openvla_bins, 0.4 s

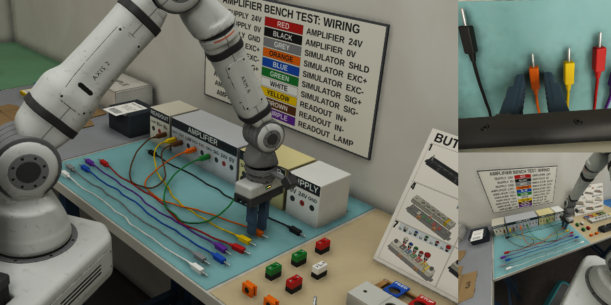R 62 165 1342, -4 92 39, -70 25 -67, 24. Base. Camera 700, 4 -92 -40

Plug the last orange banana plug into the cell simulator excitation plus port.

128 130 129 128 130 129 0 128 128 128
